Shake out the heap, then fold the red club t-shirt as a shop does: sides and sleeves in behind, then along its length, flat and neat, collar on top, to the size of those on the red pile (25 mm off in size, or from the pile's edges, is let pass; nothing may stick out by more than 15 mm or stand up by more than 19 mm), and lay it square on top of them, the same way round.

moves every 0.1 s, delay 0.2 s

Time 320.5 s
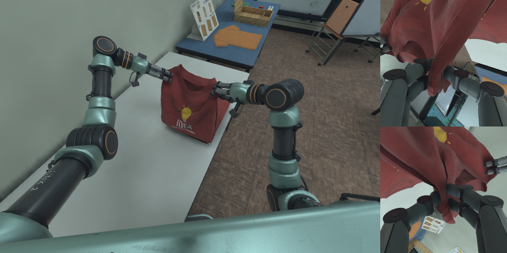C553 R528596361444555562429430498004t500489645i512510646m488510646e575623273 L479596387584552513458549577001t500507641i512489646m488489646e436589303 E494554

R504506506 L503505505501498501500
R503505506 L503505505
R504505505 L503506505501499501500
R504505505 L504505505502499501500
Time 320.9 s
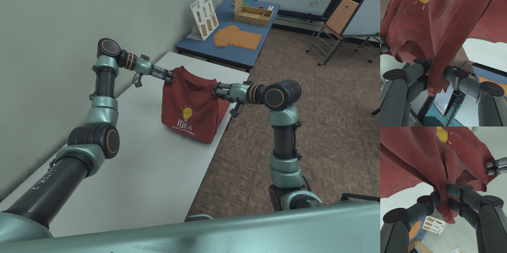C553 R529599363445555562428430498004t500489645i512510646m488510646e577622272 L481599389583553515456547576001t500507642i512489646m488489646e437588303 E494554

R504506505499500500500 L504505505
R503506505 L503506504501499501500
R503506506500501499500 L503505505501498501500
R503505505 L503506505501498501500
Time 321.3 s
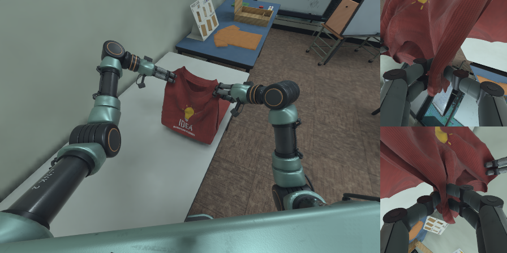C553 R531602366444556562428430498004t500489645i512511646m488510646e579622272 L482602392582554517455546577001t500507642i512489646m488489646e439587304 E494554

R503505505 L503505505502498501500
R504505505 L503505504502498502500
R504505505 L504505504503498502500
R503506505 L504505504503497502500
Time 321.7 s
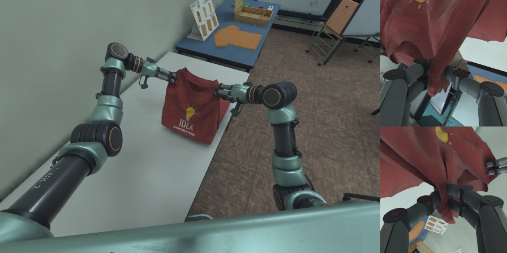C553 R532605369445556562428431499004t500489645i512511646m488510646e579622272 L484605395581555520452543576001t500507642i512489646m488489646e440587305 E494554

R503506505 L503506504502497502500
R503505505 L502505504502497502500
R503505505500500499500 L503505505503497501500
R503506505 L503506505503497501500
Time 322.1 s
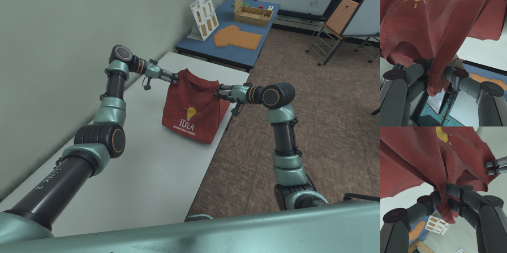C553 R534608372445556562428431499004t500489645i512511646m488510646e580622272 L485608397579557525448540575001t500507642i512489646m488489646e442588304 E494554

R503506505 L503505504502497502500
R503505505 L503505504503497502500
R503505505499501500500 L504505505503497502500
R503506505 L503506504503497502500t500478487
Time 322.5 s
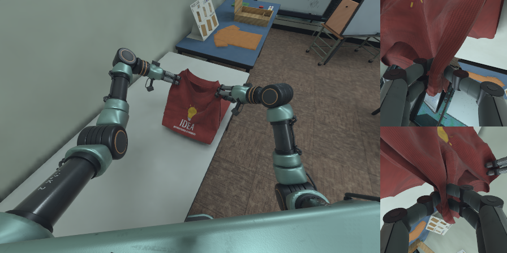C553 R535610374446557562427432499004t500489645i512511646m488510646e581621273 L487610400576558530444536574001t500507642i512489646m488489646e443588303 E494554

R503506505 L503505504502497502500
R503505505 L503505504502498501500
R502502502 L502502502502499501500
R501500500 L500500500
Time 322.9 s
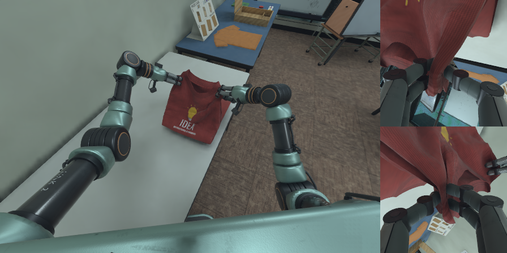C553 R536613377446557562427431500004t500489645i512511646m488510646e581621273 L488613403573558535440532573001t500507642i512489646m488489646e445590303 E494554

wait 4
L499499498
R499498498 L498499498
hold
L499498498
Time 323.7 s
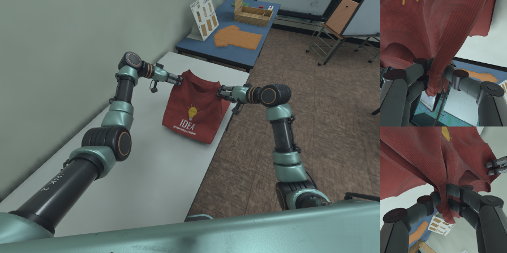C553 R537614377446557562427431500004t500489645i512511646m488510646e581621274 L488614403573558536439530573001t500507642i512489646m488489646e446590303 E494554

hold
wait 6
R499499498 L499498497 B501500500
R498499496 L498498495 B503499499
R497499494 L497499494 B504498499
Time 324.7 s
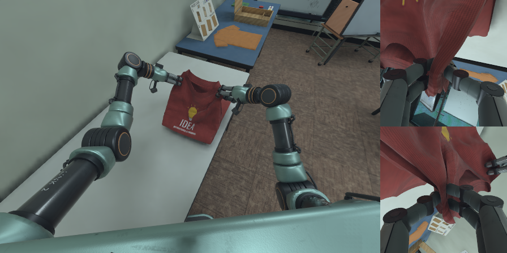C553 R537614377446557562427431500004t500489645i512511646m488510646e581621274 L488614403573558536439530573001t500507642i512489646m488489646e445590303 E494554

R497499493 L496500493 B506497499
R497499492 L497500491 B507497499
R496499491 L496499489500499500500 B509497499
R495499490500499500500 L495499488 B510496499
